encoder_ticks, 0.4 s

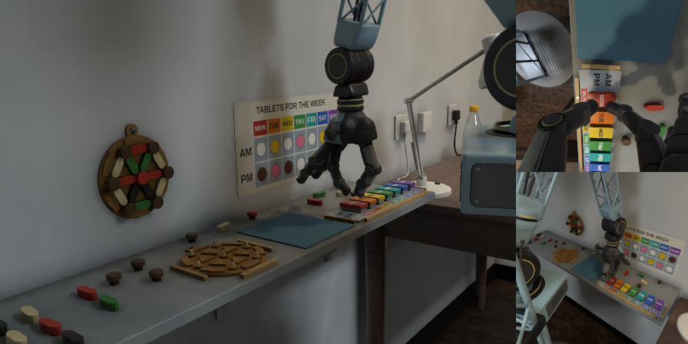R joints 33 24 0 138 -5 18 -9, 411 -236 66, -2 -2 -100, 94 -34 -1, 12, tips 0 -19 176, 30 124 157, 0 16 178, -30 125 157. Torso joints 490. Camera 172 947 340, 37 -91 -19, -93 -36 -4
2425,2319,2049,3622,1997,2253,1949,12,0,-19,176,30,124,157,0,16,178,-30,125,157,490

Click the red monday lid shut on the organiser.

2454,2322,2069,3618,2009,2256,1925,0,0,-7,171,30,122,160,0,0,171,-30,122,159,490
